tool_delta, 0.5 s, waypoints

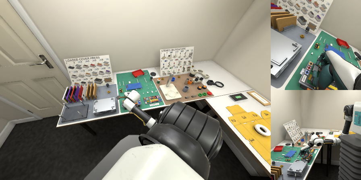R -83 682 454, -20 98 -6, -22 1 98, 8, tips 18 30 107, 18 63 108, 6 43 68, -10 41 61, -21 40 55. Base. Head -47 49. Camera 1505, 0 76 65, 100 -1 0

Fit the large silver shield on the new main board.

R498499507500500500496t500502499i500497499m500500500r500500500l501500500
